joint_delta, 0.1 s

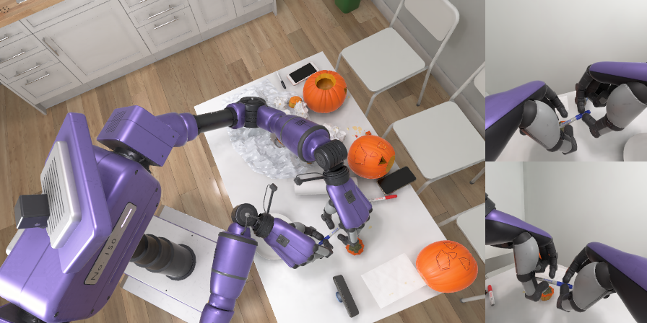R joints 69 -14 -87 86 -1 -101 125, 737 311 152, 52 35 -78, 81 -50 31, 0, tips 29 64 196, 32 94 199, 12 79 110, -18 75 98, -39 74 89. L joints 38 47 -20 104 74 -73 4, 765 361 144, -6 -31 -95, -86 49 -10, 10, tips 29 -56 195, 30 -110 199, 11 -76 129, -17 -70 116, -37 -69 104. Torso joints 401. Camera 754 65 1489, -30 30 -91, 90 40 -17

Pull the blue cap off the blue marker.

Rt502512495i502490494m500500500r500500500l501500500 L497498500496511499489499t500500500i500501500m500500500r500500500l500500500
